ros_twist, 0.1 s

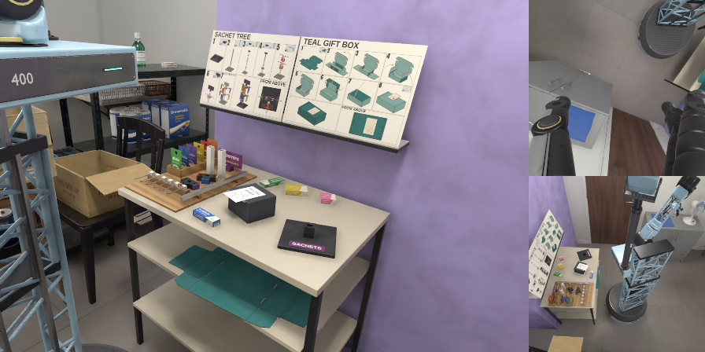R 388 -564 534, 0 0 -100, 0 100 0, 152, tips 0 -93 176, 30 119 162, 0 90 178, -30 119 162. Base. Camera 647 -475 552, -22 90 -37, 96 26 7

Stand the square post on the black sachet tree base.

twist: {linear: {x: 0.000, y: 0.000, z: 0.000}, angular: {x: 0.00, y: 0.00, z: 0.00}}
gripper: {position: 0.152}
thumb: {thumb_x: 0.000, thumb_y: 0.000, thumb_z: 0.000}
index: {index_x: 0.000, index_y: 0.000, index_z: 0.000}
middle: {middle_x: 0.000, middle_y: 0.000, middle_z: 0.000}
ring: {ring_x: 0.000, ring_y: 0.000, ring_z: 0.000}
cmd_vel: {linear: {x: 0.139, y: 0.000}, angular: {z: 0.00}}
